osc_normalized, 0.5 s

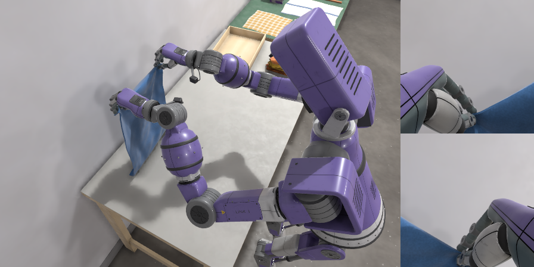R 687 -118 428, 69 -1 -72, 72 0 69, 0, tips 16 37 125, 22 53 126, 5 50 126, -12 47 122. L 687 125 427, 69 -1 -73, -73 0 -69, 0, tips 17 -46 122, 23 -59 127, 3 -53 124, -12 -48 122. Base. Camera 167 597 1091, 27 -56 -78, -90 -43 0

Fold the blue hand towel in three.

[-0.284, 0.005, -0.232, 0.014, 0.097, 0.002, 1.00, 0.000, 0.000, 0.000, 0.000, 0.000, 0.000, 0.000, 0.000, 0.000, 0.000, 0.000, 0.000, -0.279, 0.000, -0.232, 0.007, 0.096, -0.002, 1.00, 0.000, 0.000, 0.000, 0.000, 0.000, 0.000, 0.000, 0.000, 0.000, 0.000, 0.000, 0.000, 0.000, 0.000, 0.000]
